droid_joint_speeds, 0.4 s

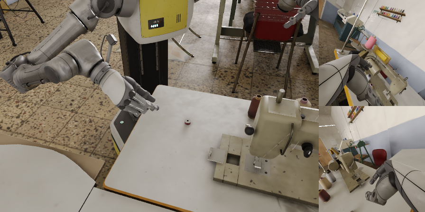R joints 9 62 7 121 -106 54 -120, 543 -259 144, 22 74 -63, 97 -23 8, 13, tips 15 29 134, 17 69 135, 6 47 80, -11 44 71. L joints 24 96 -30 136 22 -21 150, 574 253 258, 34 -87 -36, -93 -37 2, 104, tips 9 10 133, 25 -112 135, 6 -113 135, -11 -113 131. Torso joints 547. Camera 1045 -483 610, -68 33 -66, 45 89 -2

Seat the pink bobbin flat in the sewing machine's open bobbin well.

[0.12, -0.19, -0.50, -0.06, 0.00, -0.01, -0.34, 0.84, 0.002, -0.007, 0.003, -0.002, 0.012, 0.003, 0.000, 0.000, 0.000, 0.000, 0.000, 0.000, 0.00, 0.00, 0.00, 0.00, 0.00, 0.00, 0.00, 0.00, 0.000, 0.000, 0.000, 0.000, 0.000, 0.000, 0.000, 0.000, 0.000, 0.000, 0.000, 0.000, 0.000]
